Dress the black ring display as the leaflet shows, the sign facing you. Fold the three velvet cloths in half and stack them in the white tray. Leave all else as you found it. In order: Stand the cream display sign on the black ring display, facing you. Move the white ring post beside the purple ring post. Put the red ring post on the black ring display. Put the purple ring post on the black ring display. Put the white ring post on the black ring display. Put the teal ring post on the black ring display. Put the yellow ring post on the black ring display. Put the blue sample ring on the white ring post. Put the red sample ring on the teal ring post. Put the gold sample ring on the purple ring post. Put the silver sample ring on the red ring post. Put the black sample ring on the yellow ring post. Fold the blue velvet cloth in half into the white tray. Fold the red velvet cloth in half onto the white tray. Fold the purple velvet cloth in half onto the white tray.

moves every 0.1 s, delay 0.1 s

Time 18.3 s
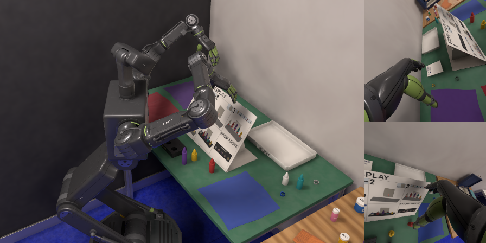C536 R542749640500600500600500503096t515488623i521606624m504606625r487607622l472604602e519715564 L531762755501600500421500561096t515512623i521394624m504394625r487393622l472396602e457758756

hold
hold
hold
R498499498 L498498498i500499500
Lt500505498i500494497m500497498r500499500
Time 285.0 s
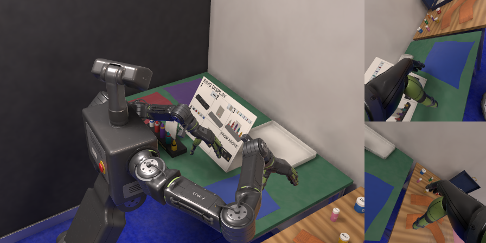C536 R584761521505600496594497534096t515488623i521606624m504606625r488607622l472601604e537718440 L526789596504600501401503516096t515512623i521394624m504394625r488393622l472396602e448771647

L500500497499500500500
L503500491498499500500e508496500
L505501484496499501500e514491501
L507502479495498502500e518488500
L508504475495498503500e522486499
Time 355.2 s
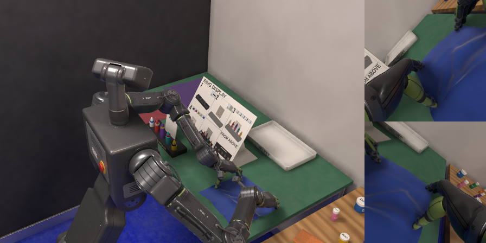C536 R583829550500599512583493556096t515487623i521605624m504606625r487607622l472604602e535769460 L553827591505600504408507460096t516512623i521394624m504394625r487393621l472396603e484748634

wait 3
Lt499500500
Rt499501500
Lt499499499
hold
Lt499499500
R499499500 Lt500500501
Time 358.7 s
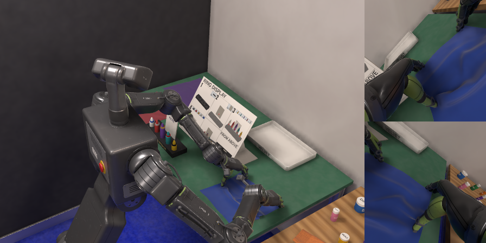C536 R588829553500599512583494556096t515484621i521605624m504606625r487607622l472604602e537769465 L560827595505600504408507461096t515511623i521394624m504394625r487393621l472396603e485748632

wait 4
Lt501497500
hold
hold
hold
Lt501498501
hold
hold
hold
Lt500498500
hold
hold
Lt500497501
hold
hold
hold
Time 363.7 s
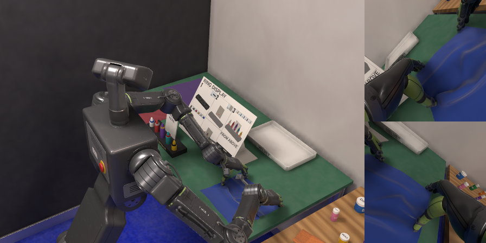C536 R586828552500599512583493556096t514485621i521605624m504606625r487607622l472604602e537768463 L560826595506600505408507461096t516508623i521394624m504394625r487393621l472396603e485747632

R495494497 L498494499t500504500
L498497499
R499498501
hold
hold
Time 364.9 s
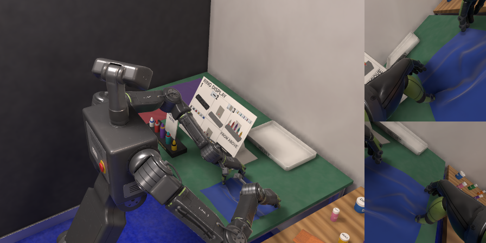C536 R584825551500599512583494556074t515505625i521592626m504594625r487595622l472595607e536767461 L558825594506600505408507460073t515496624i521410625m504406625r487405621l472405607e485746633

R493497497498500500500t500513500i500489500m500488500r500489500l500484501 L491499497500499501500t500488500i500511500m500512500r500512500l500515501
R494497497t500509500i500489500m500488500r500488500l500486500 L491499498t500491500i500505500m500512500r500512500l500512500
R494497497499500500500t500502500i500495500m500493500r500489500l500495500 L491499497499499500500t500498500i500505500m500510500r500506500l500504500
R493497497499500500500t500502500i500494500m500494500r500495500l500497500 L491499498t500498500i500504500m500505500r500505500l500503500
R493497497498500500500i500497499m500499499r500497500 L491499497500499501500t500500499i500502500m500500499r500503500
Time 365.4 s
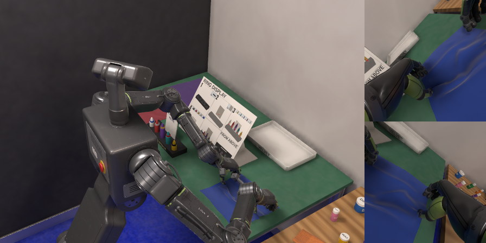C536 R581825549500600510583495556041t515520625i521576626m504576626r487576622l472576609e536766459 L554824592504600504409505459041t515481625i521424626m504425625r487424622l472423609e484747634

R493497496t500510498i500493499m500497499 L491499497500499501500t501491498i500505499m500502499r500503500
R494497497499500500500t500503500i500497500m500498500 L491499497500499501500t500497500i500502500m500501500e501498500
R494497497499500500500t500508499i500495500m500496500 L491499497500499501500t501492499i500505499m500503500e501498500
R494497497498500500500t500496500i500502500m500500501 L492498497499499501500t500503501i500499501m500499501e501500499
R494497497t500495500 L493498498i500498500m500500501
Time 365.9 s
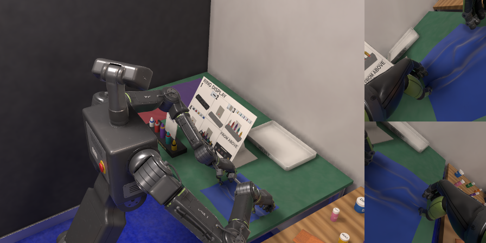C536 R579824547499600507583496556030t515526624i521569625m504572625r488573622l472575609e535766457 L549824590502600504410504457032t515475624i521430625m504428625r487427622l472425609e484746635

Rm500501500 L495499499
R497499500 L497499499
R498499500
hold
hold
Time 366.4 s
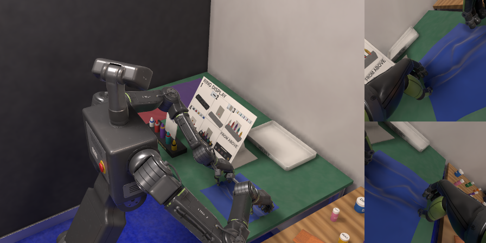C536 R577823546499600506583497556036t515521624i521572625m504572625r488573622l472575609e535765457 L548824589502600503410503457036t515478624i521428625m504428626r487427622l472425609e483747635

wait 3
R498501500 L499500501
R498504500 L499501501
R497507499 L499503501
R496508499 L500504501
R496508499 L500504501
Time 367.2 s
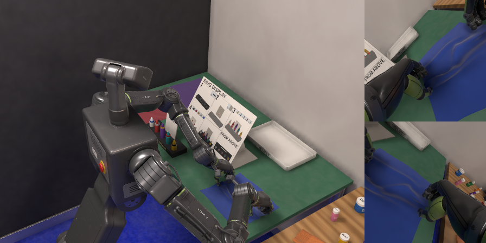C536 R577826546499600506583497556036t515521624i521572625m504572625r488573622l472575609e535766456 L548825590502600503410503457036t515478624i521428625m504428626r487427622l472425609e483747635

R498507500 L499504501
R499505500 L499503501
R498502500 L499502501
R498501500 L499501501
hold
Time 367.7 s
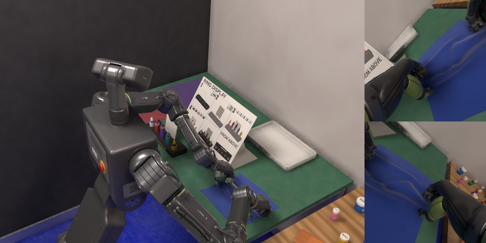C536 R576829546499600506583497556036t515521624i521572625m504572625r488573622l472575609e534767457 L548828590502600503410503457036t516478624i521428625m504428626r487427622l472425609e483749635

Lt499500500
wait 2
Rt500500501 Lt500490500i500504500m500506500r499505501l499508500
hold
Lt501488500i500504501m500506500r500506500l500507500
Rt499499500 Li500504500m500506499r501507499l501504500
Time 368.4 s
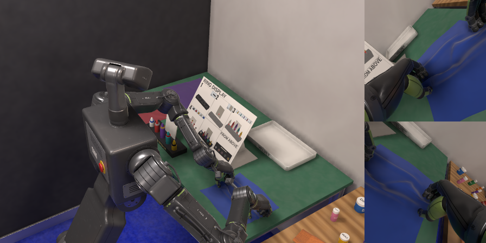C536 R576829545499600506583497556035t515522625i521572625m504572625r488573622l472575609e534767457 L548827590502600503410503457027t515474625i521431625m504432626r487431622l471431609e483749635

Lt501494499i500505500l501503500
Lt501493498i500505500
hold
L499500500t500498499
R499500500500500500500 Lt500502500
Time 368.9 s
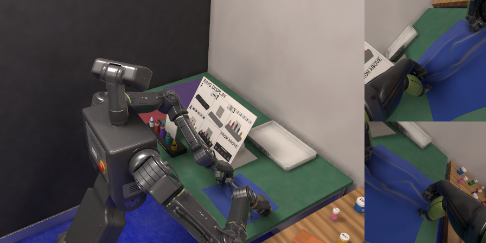C536 R576829546499600506583497556036t515521624i521572625m504572625r488573622l472575609e534767457 L548828590502600503410503456013t516466624i521437626m504438625r488437622l472435609e483749635

Lt500504501
hold
hold
Rt500502500i500497500m500498500r500498500l500498500
Rt501510500i501496501m500495501r500494500l499493500
Ri501496501
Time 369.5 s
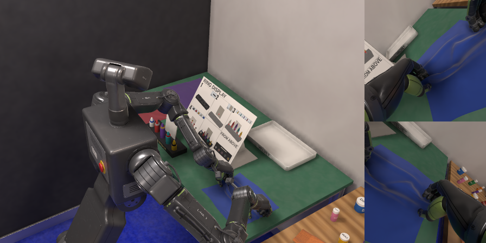C536 R576829546499600506583498556034t515521625i521570625m504571625r488572622l472573609e534767457 L548828590502600503410503456015t516467624i521437626m504438625r488437622l472435609e483749634

Ri500496500m500495500r500494500l500494500
Ri499494499m500493499r500495500l501496500
hold
Ri500497500
hold
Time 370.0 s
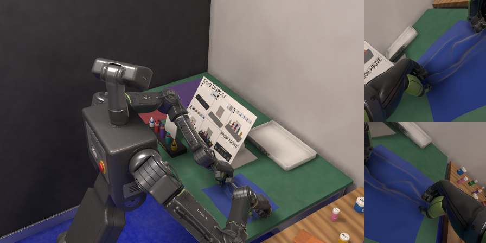C536 R576829546499600506583497556018t516530625i521563625m504563625r488563622l472565609e534767457 L548828590502600503410503457015t516467624i521437626m504438625r488437622l472435609e483749634

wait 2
R500500501 L500500501
L501500502
R501500502 L502500502500499501500
R502500502 L503500503t499501500
R501500502499500500500 L502500503500500500500
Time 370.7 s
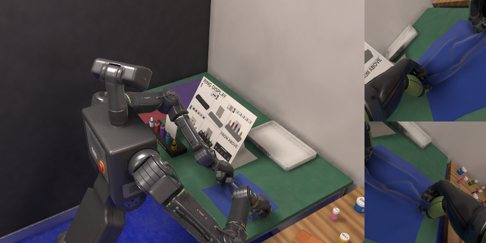C536 R576829546499600506583498556018t516529625i521562625m504562625r488563622l472565609e534767457 L549828590501600503410502456016t516469624i521439626m504438625r488437622l472435609e483749634

hold
R500500501500500500500 L500500502t500497500
R500500500 Lt500495500
Lt500494500
Lt500495499i500504500m500505500r500505501l500505500
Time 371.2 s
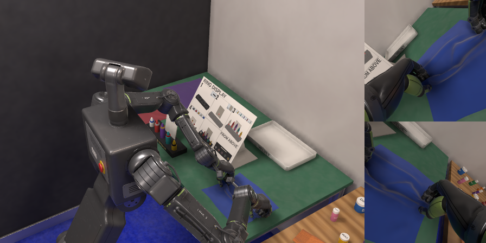C536 R577829546498600505583499556019t515528625i521562625m504562625r488563622l472565609e534767458 L549827590501600502410502456017t515470625i521438626m504438625r488437622l472435609e483749634

Lt501488499
Li500504500m500505501r500505500l500505500
Lt500487498i500504500m500503500
Lt501484495
Lt500490497
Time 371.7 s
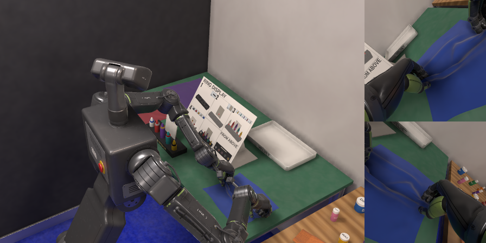C536 R577829546498600505583499556019t515528625i521562625m504562625r488563622l472565609e534767458 L549828590501600502410502456001t515460625i521443626m504444626r488443622l472441609e483749634

Lt501498499
Lt501502500
Lt501502500
Lt501502500
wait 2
Rt501510500i500496500m500495501r500495500l499495500
hold
Ri500496500m500495500r500495500l500495500
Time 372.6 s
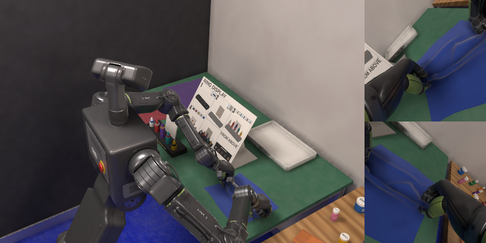C536 R577829546498600505583499556016t515529626i521560626m504560626r487561622l471562609e534767458 L549828591501600503410502456003t516462624i521445626m504444625r488443622l472442609e483749634

Ri500496500m500496499r500497500l501497500
Rt500502499
hold
hold
hold
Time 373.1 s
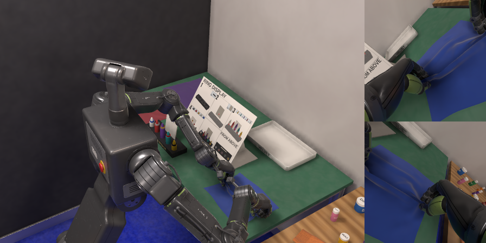C536 R577829546499600506583498556006t516536625i521557626m504557626r488557622l472558609e534767458 L550828591501600503410502456003t516462624i521445626m504444625r488443622l472442609e483749634

hold
Rt498503500i500496500m500496500r500497500l500498500 Lt499498500i500503500m500502500r500503500l500503500
Rt498506500i500494500m500494500r500494500l500495500 Lt499495500i500506499m500505500r500506500l500505500
Ri500493499m500493499 Li500507499l500505500
Rt500508499i500492498m500499499r500494499l501495500 Lt499493500m500506500r500506499l501505500
Ri500495499m500498499r500495499l501495500 Lt499498499i499503499m500507499r500505499l501505500
Rt501513495i499491497m501495498r500497500 Lt499493498i499506498m500503498
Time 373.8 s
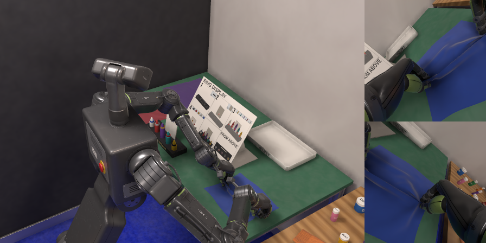C536 R577829546499600506583498556000t515538626i522554627m504554626r487550622l472553609e534767458 L550827591501600503410502456000t516462626i522447627m504447627r488450622l472447609e483748634

Rt502522491i498486495m501492497 Lt500483494i499511496m500505497
Rt502527488i498483493m501490496 Lt502473490i499514495m501507496l500501500
Lt502470488i498516494m501508496
hold
Ri494488494
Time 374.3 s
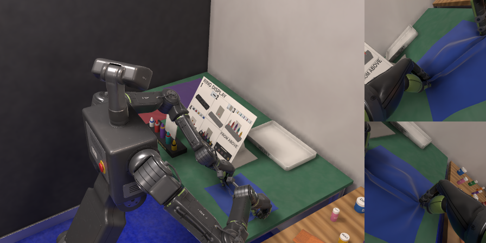C536 R577829546499600506583498556000t515542625i525549625m505551626r487547622l473549609e534767458 L550827591501600503410502456000t517462626i523449626m504448626r488453621l473451609e483748634

Ri495492496
hold
hold
hold
hold
R499499500 L498499500
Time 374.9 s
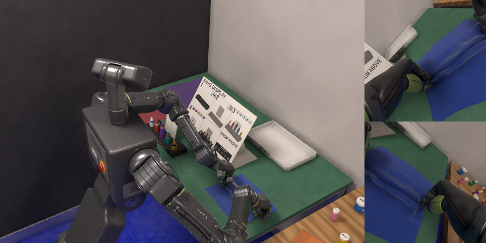C536 R577829546499600505583498556000t510547622i518545623m504553626r487547622l473549609e534767458 L550827591501600503410502456000t517463626i525449626m504449626r488453621l473451609e483748634

R500497500i501491496 L498497500
R500494500 L499494501
R500491500t508518492 L499491501
R499489500 L499490500e502492501
R498489500 L498490500i495513494
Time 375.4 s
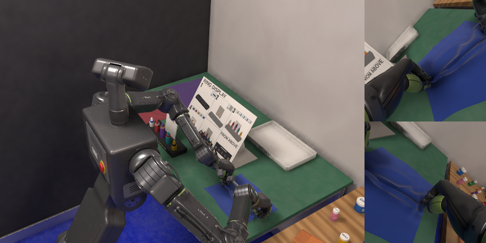C536 R577827546498600505583498556000t510548622i519545624m504554627r487547622l473549609e535767457 L550826591501600503410502456000t515462626i525451625m504449626r488453621l473451609e483747635

R498490500 L499490500
R499491500 L499490501
R499492501 L499492500
R499493501t507509497i501498499m500492496r500504500l500504500 L499494500
hold
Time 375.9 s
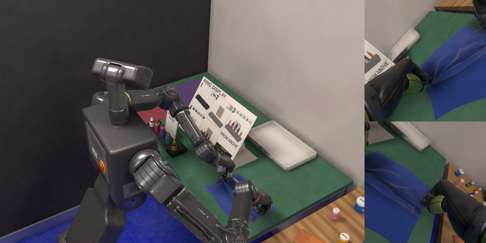C536 R577823546498600505583498556000t510548622i519545624m504554627r487547622l473549609e536765457 L549821591501600503410502456000t514461626i526454624m504448626r488453621l473451609e484744636

Ri501498499r500503500 L499498501
Rt505505498i501500500m500494497
Rt504499501i502503502m500496498
Rt503497501i502504502m500497498
hold
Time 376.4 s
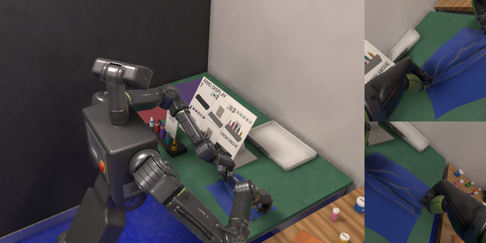C536 R577822546498600505583498556000t511547623i522547624m503554627r487551622l473553609e536764456 L549820591501600503410502456000t514461626i526454624m504448626r488453621l473451609e484744636

Rt502496501i501504502
Rt502497501
Rt502497500
Rt502498500
Rt502499500i501502501
Rt502501500i501501500
Ri501501500
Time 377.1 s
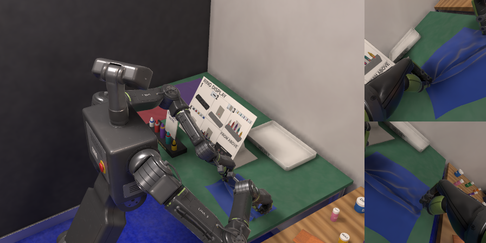C536 R577822546498600505583498556000t511545622i523549625m503553627r487551622l473553609e536764456 L549820591501600503410502456000t514461626i526454624m504448626r488453621l473451609e484744636

R503499503t502494502i501507502m500504500r500506501l499506501
R508500506t501481502i501518502m500511500r500514501l499512501
R513501510501500499500t501476502i501521501m499520500r500518500l500520500
R516502513t501478500i499519499m501514499r500519500l501517499
R518502513i499512499m501512499r500512499l500511499
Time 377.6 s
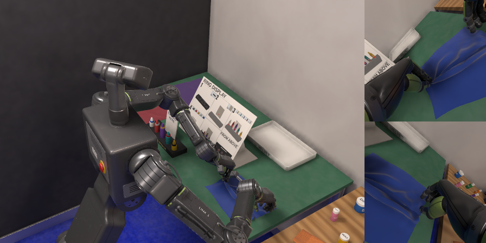C536 R582823549499600506583498556026t513526624i524567627m502568627r487567622l472569610e537765459 L549820591501600503410502456000t514461626i526454624m504448626r488453621l473451609e484744636

R518502513501500498500i498506499m501505499l500506499
R518502513t501498500l500503500
R518502513
R519502514501500499500i499500500e504505521
R518502513501500498500t501501501
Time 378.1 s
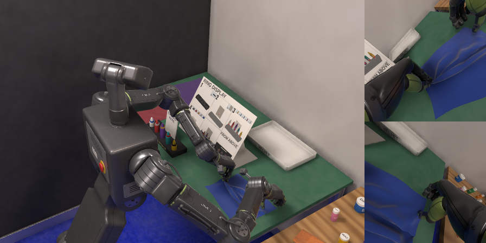C536 R592825556500600507583496556043t514517624i522576626m504575625r487576622l472578609e540767469 L549820591501600503410502456000t514461626i526454624m504448626r488453621l473451609e484744636

R515502511
R511503508
R506504505
R502504503
R501504502
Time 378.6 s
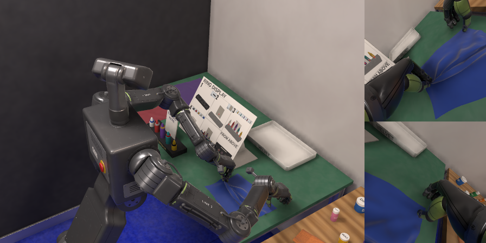C536 R599827561502600508583494556042t515518625i521576626m504576625r487576622l472578609e541768476 L550820591501600503410502456000t514461626i526454624m504448626r488453621l473451609e484744636

R500504501
R500502501
R500501501
R502501502
R504501503
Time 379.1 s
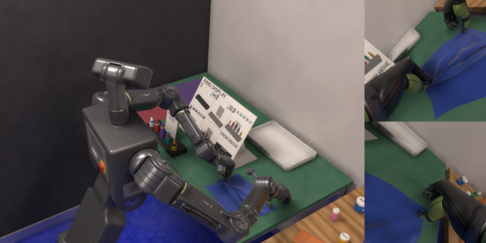C536 R600829561502600508583494556044t515517625i521576626m504576625r487576622l472578609e541769478 L549820591501600503410502456000t514461626i526454624m504448626r488453621l473451609e484744636

R505501504t500503499
R505501504
R505501504t500507499
R505501504t500508499
R505500504
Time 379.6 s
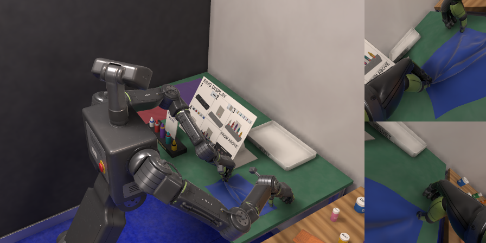C536 R603829563501600507583495556047t515514624i521576626m504576625r487576622l472578609e542768481 L549820591501600503410502456000t514461626i526454624m504448626r488453621l473451609e484744636

R505500504t500509500
R505500504t499507500
R504500503
R504501504
R505501504
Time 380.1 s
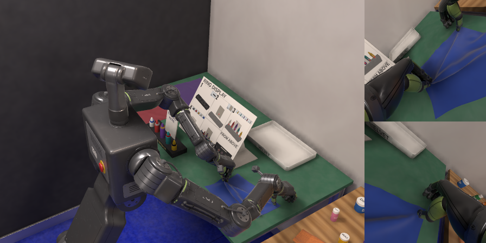C536 R606829565501600508583495556042t515518624i521576626m504576625r487576622l472578609e543767485 L549820591501600503410502456000t514461626i526454624m504448626r488453621l473451609e484744636

R506501504
R505501503
R505501503 L499499500
R505501503
R504501503t500507499
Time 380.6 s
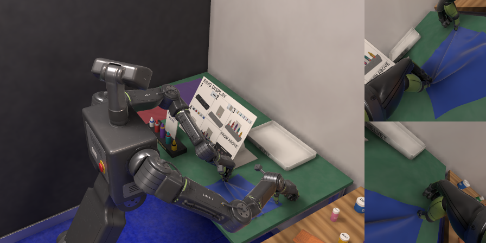C536 R609829567501600508583495556043t515517625i521576626m504576625r487576622l472578609e544766488 L549820591501600503410502456000t514461626i526454624m504448626r488453621l473451609e484744636

R503501502
hold
Rt499508499
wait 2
R499498500
R499495500
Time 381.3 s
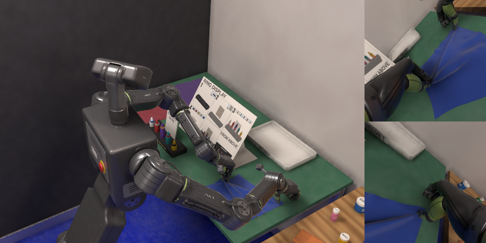C536 R610829567502600507583495556042t515519624i521576626m504576625r487576622l472578609e544766490 L549820591501600503410502456000t514461626i526454624m504448626r488453621l473451609e484744636

R498490499t499502500
R494486497t500496501
R486488492500500500500t501494501
R477493487500500501500
R470497483
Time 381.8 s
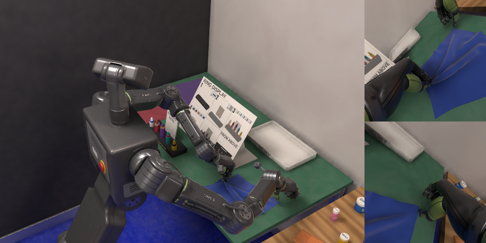C536 R606825565502600508583494556040t515520625i521576626m504576625r487576622l472578609e545765485 L549820591501600503410502456000t514461626i526454624m504448626r488453621l473451609e484744636

R467498481500500502500
R466498480t500499500e490505471
R466498480499500502500
R466499481499500502500
R469500482
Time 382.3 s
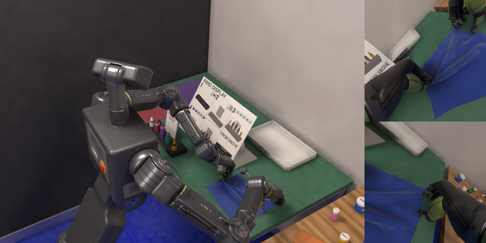C536 R589824555499600507583496556042t515519625i521576626m504576625r487576622l472578609e540767469 L549820591501600503410502456000t514461626i526454624m504448626r488453621l473451609e484744636

R477503487
R485506492
R491507496
R494505498500500501500
hold
